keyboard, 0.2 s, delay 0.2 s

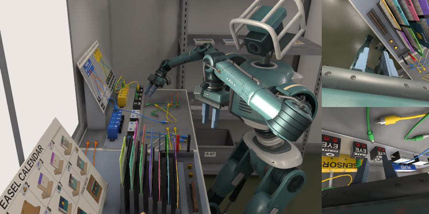R -66 725 1803, -53 75 -40, 64 4 -77, 32. L 174 486 962, 0 100 -1, -61 1 79, 32. Base. Camera 807, 1 41 91, 100 -2 0

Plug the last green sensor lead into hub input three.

R> f1
